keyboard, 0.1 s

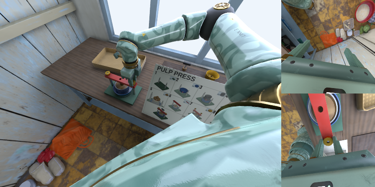R -43 406 330, 1 100 -1, 41 1 91, 29. L -599 226 -123, 0 100 0, -88 0 -47, 110. Base. Head -28 58. Camera 556, 0 85 53, 100 0 0

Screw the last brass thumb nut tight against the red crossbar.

R> r1 e13 x29
